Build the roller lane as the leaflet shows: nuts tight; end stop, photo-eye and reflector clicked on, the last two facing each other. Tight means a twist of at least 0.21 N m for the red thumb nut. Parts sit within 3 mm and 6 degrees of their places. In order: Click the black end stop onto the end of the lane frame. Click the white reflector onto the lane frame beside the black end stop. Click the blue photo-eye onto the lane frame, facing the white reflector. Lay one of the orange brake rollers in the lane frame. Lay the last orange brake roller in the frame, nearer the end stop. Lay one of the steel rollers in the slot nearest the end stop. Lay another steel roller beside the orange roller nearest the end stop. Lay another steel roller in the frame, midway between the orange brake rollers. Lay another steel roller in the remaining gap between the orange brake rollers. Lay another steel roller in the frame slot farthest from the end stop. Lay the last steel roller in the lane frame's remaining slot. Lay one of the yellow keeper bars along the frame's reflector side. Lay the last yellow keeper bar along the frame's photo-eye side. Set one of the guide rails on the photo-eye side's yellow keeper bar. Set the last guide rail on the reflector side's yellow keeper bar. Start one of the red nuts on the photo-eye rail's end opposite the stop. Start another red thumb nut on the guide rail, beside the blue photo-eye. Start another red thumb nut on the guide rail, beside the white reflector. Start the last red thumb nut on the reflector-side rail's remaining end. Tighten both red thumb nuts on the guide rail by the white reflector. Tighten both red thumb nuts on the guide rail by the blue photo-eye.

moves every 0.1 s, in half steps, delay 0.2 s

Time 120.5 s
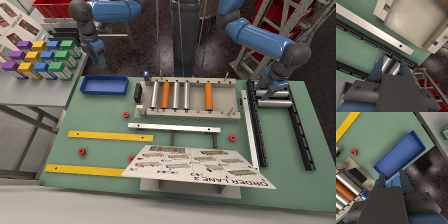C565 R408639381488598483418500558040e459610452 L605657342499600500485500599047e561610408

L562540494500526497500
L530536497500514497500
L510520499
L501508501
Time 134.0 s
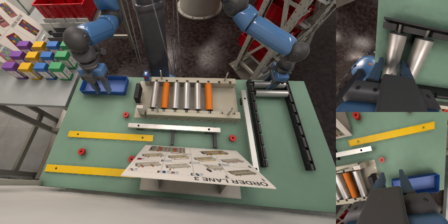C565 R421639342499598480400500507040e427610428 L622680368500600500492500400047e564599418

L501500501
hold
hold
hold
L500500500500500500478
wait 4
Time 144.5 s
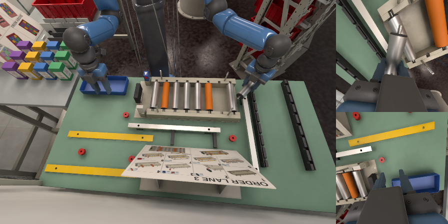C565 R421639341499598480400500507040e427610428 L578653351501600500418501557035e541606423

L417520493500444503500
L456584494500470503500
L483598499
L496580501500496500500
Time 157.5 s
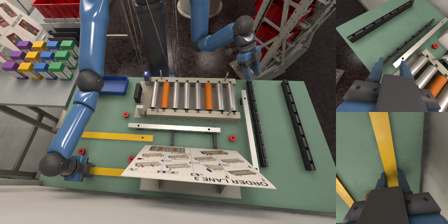C565 R400682264500600500494500400031e413623342 L592652362537577448419500442047e537664439

R500428511494500500500
R503424524492500500500
R504448534490500501500
R503476535489500502500
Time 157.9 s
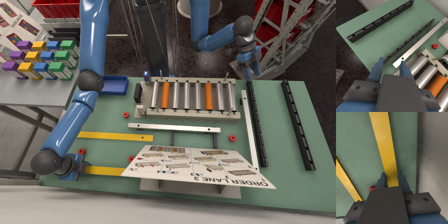C565 R400671265500600497494497400031e414627345 L592652362537577448419500442047e537664439

R501494524493500501500
hold
hold
hold
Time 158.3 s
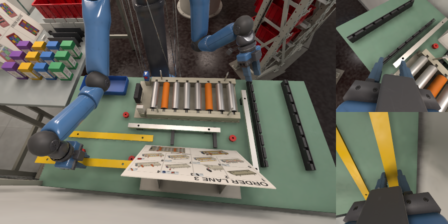C565 R401665271499600491494490401031e414634351 L592652363537577448419500442047e537664439

hold
L500498500
L500494500
Re501494504 L500490500e500490500
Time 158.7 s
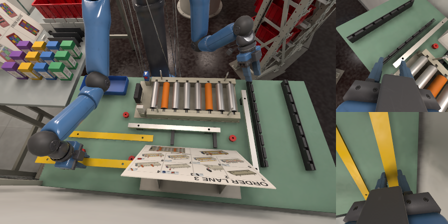C565 R400666271499600491494491401031e414634351 L592652362537577448419500442047e537664439

R500500500e500488506 L500486500e499482501
Re501486507 L500482503e499480501
Re501486507 L500478503e500478500
Re501482507 L500474500e500474500
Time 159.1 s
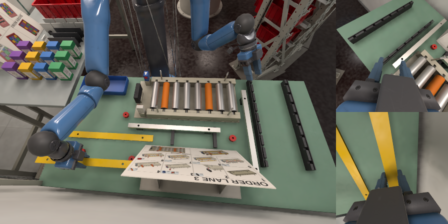C565 R400666271499600491494491401031e414631351 L592649362537577448419500442047e537661438

Re501480507 L500472500e500472500
Re501478507 L500470500e500470500
Re503474509 L500466500e500466500
Re503472509 L500464500e499462501
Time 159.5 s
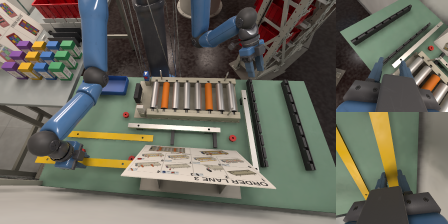C565 R400666271499600491494491401031e415627353 L592643362537577448419500442047e537655438

R500500500e503470509 L500462503e499460501
Re501468507 L500460503e500460500
Re501468507 L500458500e501460499
Re501468507 L500458500e502460496
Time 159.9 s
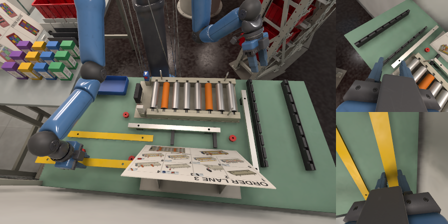C565 R400666271499600491494491401031e415620354 L592634363537577448419500442047e537646438

Re500468506 L500456500e502460496
Re500466506 L500456500e503460494
Re501464504 L500456500e503460494
Re500464503 L501460501e501460499
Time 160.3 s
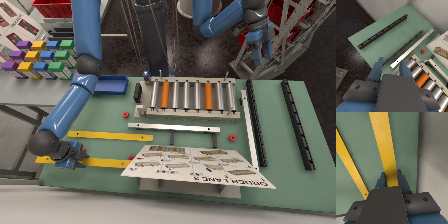C565 R400666271499600491494491401031e415612355 L592624362537576448419500442047e537637437

Re500462503 L501462501e499460501
Re499462501 L499460501e500460500
Re500462500 L499462501e500462500
Re500462500 L500464500e499464499
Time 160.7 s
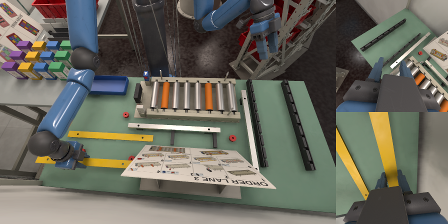C565 R400666271499600491494491401031e415603355 L592615362537577448419500442047e538629437

Re499460499 L501464501e499462499
Re499458496 L501464501e499462501
Re500456494 L500466500e497462503
R500496503e499454493 L499470501e496462504
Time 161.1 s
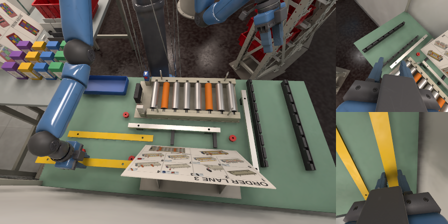C565 R400666271499600491494491401031e415594354 L592607362537577448419500442047e538620437

Re497452491 L499472501e494462508
Re497458491 L500474500e496468504
Re497468491 L500478500e500478500
Re499476493 L501482501e501484499
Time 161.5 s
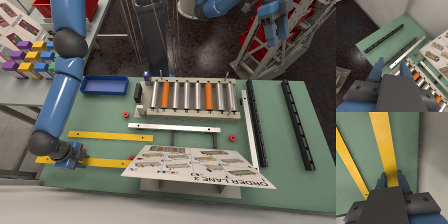C565 R400666271499600491494491401031e414583352 L592601362537577448419500442047e537613439

Re499480493 L501484501e501486499
L500488500e500490500
Le500494500
hold
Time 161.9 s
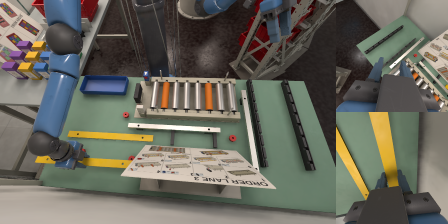C565 R400666271499600491494491401031e414579350 L592598362537577448419500442047e537610439

hold
R502486520500498494500
R506474541500496486500
R522466559501494483500
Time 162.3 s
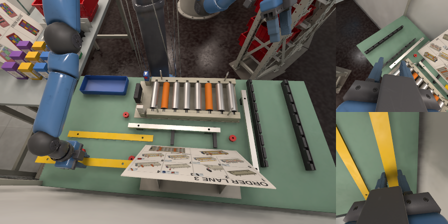C565 R401665272501600491494491401031e414581353 L592598362537577448419500442047e537609439

R544458568502492482500
R567460569502494485500
R597468557502496490500
R620476544504498496500
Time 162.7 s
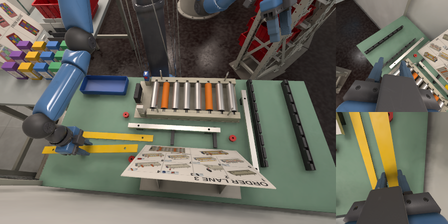C565 R409657286514599492498492400031e417596370 L591597362537576448419500442047e537609439

R629480536504498499500
R629484530
R628486529503500500500 L500498500
R628484529504500502500
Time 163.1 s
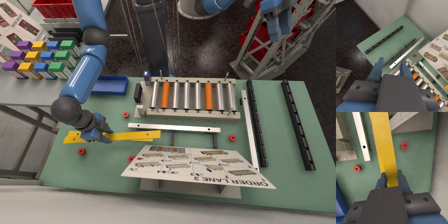C565 R436652295515599494499494400031e427601379 L592598362537577448419500442047e537609439

R628484531503500503500
R628484534503502503500
R625482537503502503500
R622480540503502506500
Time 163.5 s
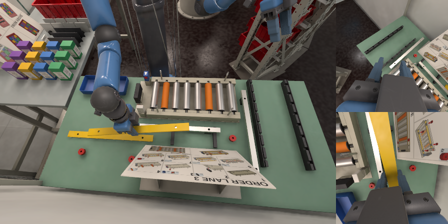C565 R464649302512599496498496400031e436602381 L591597362537577448419500442047e537609439

R620478544503504506500
R619478548503504506500
R616478551503504506500
R614480555504504507500
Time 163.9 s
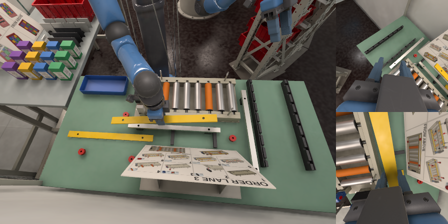C565 R491645312507600497495497400031e447600382 L592597362537577448419500442047e537609439

R613490556504504507500
R595508546503504506500
R563530529503502503500
R531538515
